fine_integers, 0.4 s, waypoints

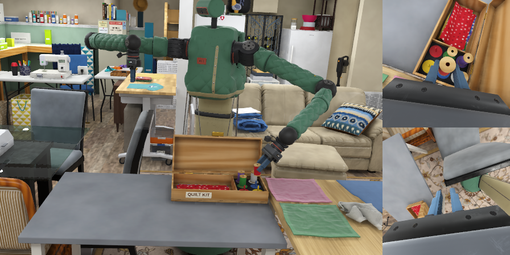R 556 -336 473, 0 0 -100, -98 -21 0, 20. L 792 435 148, 30 -58 -76, -88 -47 1, 33. Base. Camera 2553 593 836, -92 -26 -28, -29 96 5
55614,-33590,47323,24411,-19753,42,1973,79230,43520,14841,22734,-13539,8275,3269,0,0,0

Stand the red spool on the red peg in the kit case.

55636,-33652,47300,24423,-19765,16,1973,85835,38982,13860,20576,-14838,8760,2881,-26,-1,1
